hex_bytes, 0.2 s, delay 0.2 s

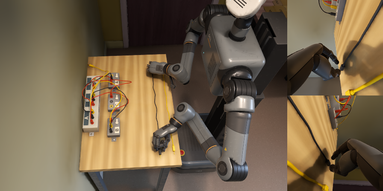R 70 1155 939, -13 71 70, -98 -20 2, 6, tips 17 30 123, 25 62 125, 6 44 75, -13 40 67. L 98 1155 434, -4 71 -71, 97 21 15, 6, tips 16 -31 123, 25 -62 124, 6 -44 75, -13 -40 66. Base. Camera 1187, 1 84 54, 100 -1 0

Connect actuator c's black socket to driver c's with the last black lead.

81C7F881B800800800EF780080080080080080080080080080080080081B80981D8067F8806F00800800800800800800800800800800800800800800800
